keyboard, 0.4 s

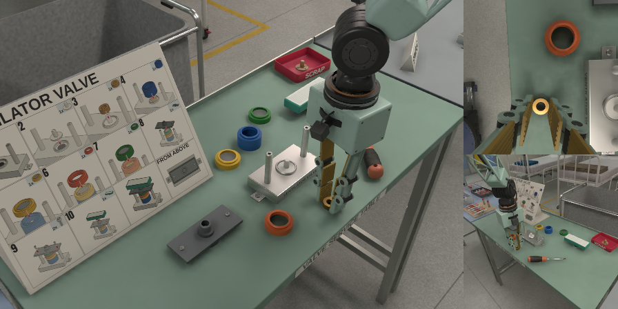R 197 707 688, 0 100 0, -57 0 82, 27. Camera 736, 0 66 75, 100 0 0

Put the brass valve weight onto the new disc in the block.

> r4 w1 x27
